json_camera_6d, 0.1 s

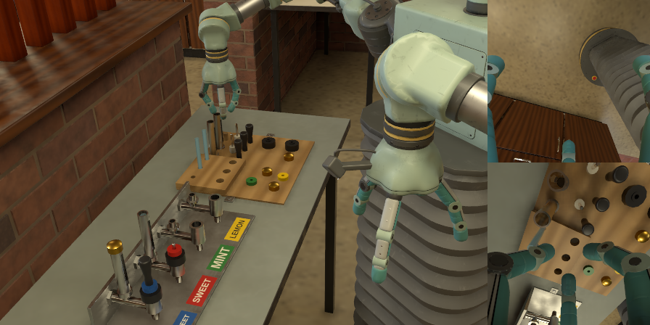R -60 -146 1606, 7 86 51, 91 15 -38, 37, tips 0 -26 146, 23 13 147, -23 13 147. L 210 99 781, 7 86 51, -50 -41 76, 142, tips 0 82 147, 71 -41 147, -71 -41 147. Base. Camera 849, -6 -86 -51
{"right": {"position": [-0.060, -0.146, 1.606], "rotation": [0.401, -0.489, 0.775, 0.914, 0.151, -0.378], "gripper": 0.037, "thumb": [0.000, -0.026, 0.146], "index": [0.023, 0.013, 0.147], "middle": [-0.023, 0.013, 0.147]}, "left": {"position": [0.210, 0.099, 0.781], "rotation": [-0.865, 0.304, -0.399, -0.498, -0.414, 0.762], "gripper": 0.142, "thumb": [0.000, 0.082, 0.147], "index": [0.071, -0.041, 0.147], "middle": [-0.071, -0.041, 0.147]}, "base": [0.000, 0.000, 0.000]}

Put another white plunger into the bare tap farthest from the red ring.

{"right": {"position": [-0.040, -0.163, 1.666], "rotation": [0.436, -0.483, 0.759, 0.897, 0.169, -0.408], "gripper": 0.037, "thumb": [0.000, -0.026, 0.146], "index": [0.023, 0.013, 0.147], "middle": [-0.023, 0.014, 0.147]}, "left": {"position": [0.210, 0.099, 0.781], "rotation": [-0.865, 0.304, -0.400, -0.498, -0.415, 0.762], "gripper": 0.142, "thumb": [0.000, 0.082, 0.147], "index": [0.071, -0.041, 0.147], "middle": [-0.071, -0.041, 0.147]}, "base": [0.000, 0.000, 0.000]}
